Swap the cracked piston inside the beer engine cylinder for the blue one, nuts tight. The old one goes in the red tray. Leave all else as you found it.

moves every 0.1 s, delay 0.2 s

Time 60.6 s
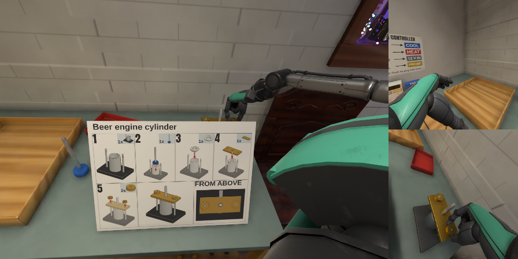C541 R544601391500600500435500576003t501533625i529558625m506544575r490541566l479540560e605530306 L380588276491568573587541473096t515512623i521394624m504394625r487393622l472396602e456606178 E459537

Rt506492500i494508500
Rt514491500i486509500
Rt517493500i483507500
Rt513498500i489501500
Rt507505499i495494499
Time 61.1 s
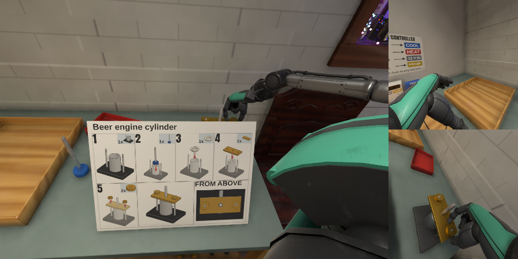C541 R542603386500600500434500576014t503527625i526568626m506544575r490541566l479540560e604532302 L379590269490568573587541473096t515512623i521394624m504394625r487393622l472396602e456608172 E459537

Rt502511498i500488498
Rt501513498i501487498
Rt498510498
Rt497510498i502491498
Rt496510498i504490497
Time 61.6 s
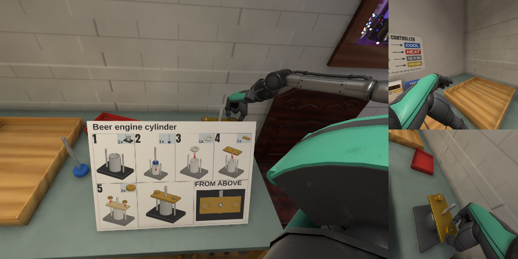C541 R542603386500600500434500576011t516528624i515565625m506544575r490541566l479540560e604532302 L379590269490568573587541473096t515512623i521394624m504394625r487393622l472396602e456608172 E459537

Rt495511498i505490497
Rt495513498i506490497
Rt495514498i505489497
Rt496515498i504488497
Rt498515498
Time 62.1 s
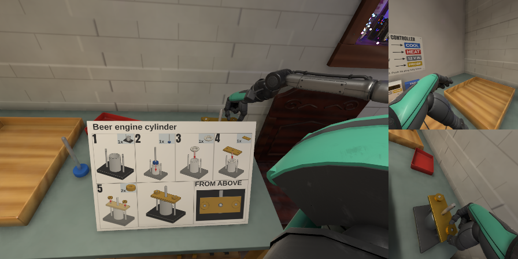C541 R544603387500600500435500576010t509529625i522563625m506544575r490541566l479540560e605532303 L380590271491568573587541473096t515512623i521394624m504394625r487393622l472396602e456608174 E459537

Rt500515498i500489497
Rt495503499i504500500
Rt494500499i506503500
Rt496498500i504505501
Rt503494500i498508500
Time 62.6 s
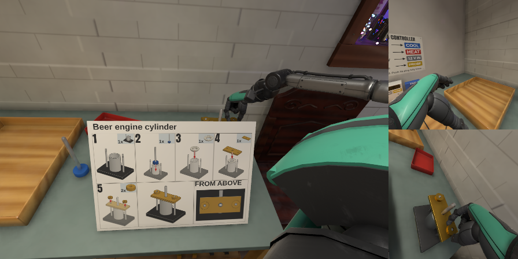C541 R544601391500600500435500576004t498533624i530559625m506544575r490541566l479540560e605530306 L380588276491568573587541473096t515512623i521394624m504394625r487393622l472396602e456606178 E459537

Rt512492500i490509500
Rt517492500i484508500
Rt515496499i486503500
Rt509502499i492497500
Rt504509499i499490499
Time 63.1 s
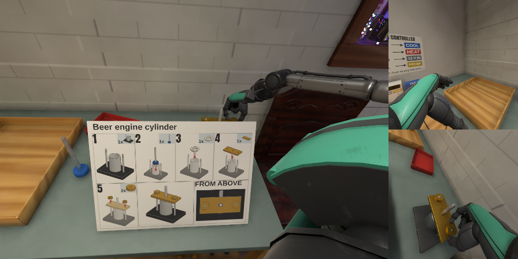C541 R544603387500600500435500576018t513524625i517571625m506544575r490541566l479540560e605532303 L380590271491568573587541473096t515512623i521394624m504394625r487393622l472396602e456608174 E459537

Rt501512498i501487498
Rt498511498i501489498
Rt497510498i501490498
Rt496511498i503490498
Rt496512498i505490497
Rt495513498i506489497
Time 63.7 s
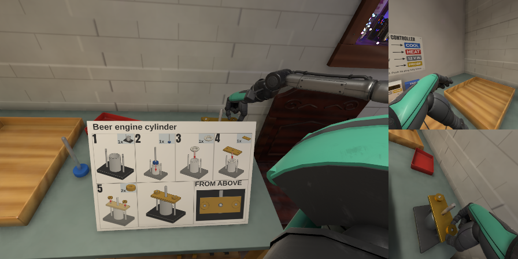C541 R544601390500600500435500576012t515528624i515565625m506544575r490541566l479540560e605530306 L380588276491568573587541473096t515512623i521394624m504394625r487393622l472396602e456606178 E459537

Rt495514498i506489497
Rt495515498i504488497
Rt497515498i502488497
Rt499515498i500488497
Rt495503499i503499500
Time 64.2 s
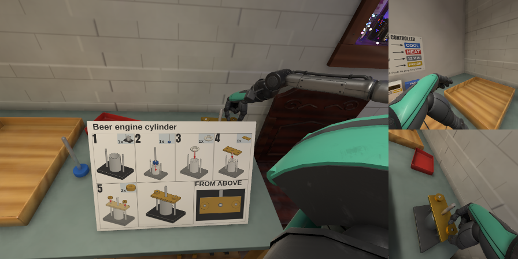C541 R544601390500600500435500576007t505531625i526561625m506544575r490541566l479540560e605530306 L380588276491568573587541473096t515512623i521394624m504394625r487393622l472396602e456606178 E459537

Rt494500499i505502500
Ri505504500
Rt500496500i501506500
Rt508492500i493508500
Rt515491500i485508500
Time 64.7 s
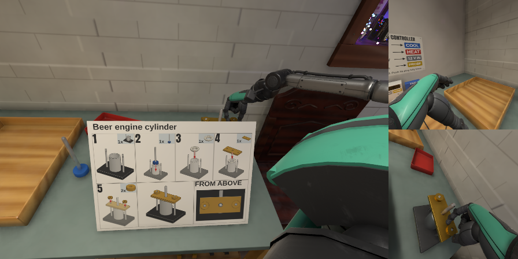C541 R544601391500600500435500576005t497533624i532561625m506544575r490541566l479540560e605530306 L380588276491568573587541473096t515512623i521394624m504394625r487393622l472396602e456606178 E459537

Rt517493500i484506500
Rt512499500i490500500
Rt505506499i496493499
Rt501512498i500488498
Rt498512498i501488498
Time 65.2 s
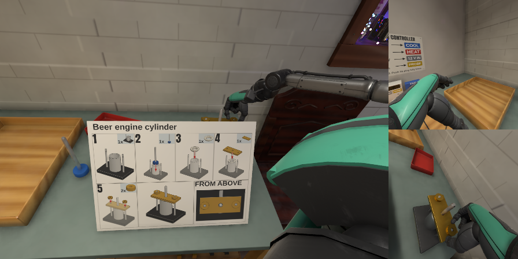C541 R544603387500600500435500576019t515524625i516571625m506544575r490541566l479540560e605532303 L380590271491568573587541473096t515512623i521394624m504394625r487393622l472396602e456608174 E459537

hold
Rt497510498i503490498
Rt496510498i504490498
Rt495511498i505489497
Rt495513498i506489497
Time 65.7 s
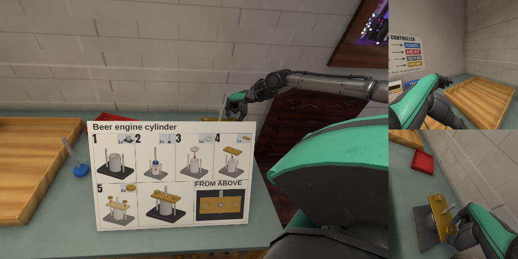C541 R544601390500600500435500576012t515528625i515566625m506544575r490541566l479540560e605530306 L380588276491568573587541473096t515512623i521394624m504394625r487393622l472396602e456606178 E459537

Rt495514498i505488497
Rt497515498i504488497
Rt499514498i502488497
Rt496504500i504498501
Rt495501500i504501501
